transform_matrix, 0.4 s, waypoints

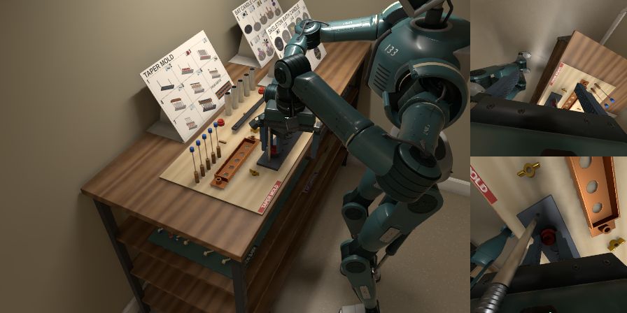R 427 52 915, 0 0 -100, 86 -51 0, 28. L 350 350 1158, 0 0 -100, 100 -7 0, 110. Base. Camera 281 1065 1742, 21 -73 -65, -97 -23 -5
right matrix: 0.506 0.862 0.000 0.427 0.862 -0.506 0.000 0.052 0.000 0.000 -1.000 0.915; gripper: 0.028
left matrix: 0.068 0.998 0.000 0.350 0.998 -0.068 0.001 0.350 0.001 0.000 -1.000 1.158; gripper: 0.110
base: 0.000 0.000 0.000

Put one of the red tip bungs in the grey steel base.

right matrix: 0.505 0.863 0.000 0.428 0.863 -0.505 0.000 0.051 0.000 0.000 -1.000 0.911; gripper: 0.018
left matrix: 0.068 0.998 0.000 0.350 0.998 -0.068 0.000 0.349 0.000 -0.001 -1.000 1.158
